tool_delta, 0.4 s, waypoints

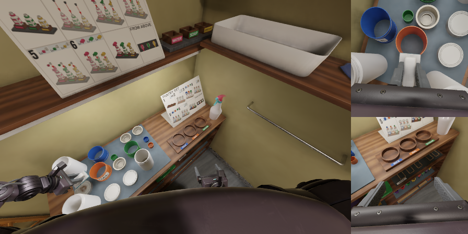R 168 671 163, -10 62 78, 99 0 13, 104. L -522 701 122, 14 94 32, 79 9 -60, 23. Base. Head -7 53. Camera 1648, 0 80 61, 100 0 0

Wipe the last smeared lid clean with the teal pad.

R500500500 L455490506482501529494
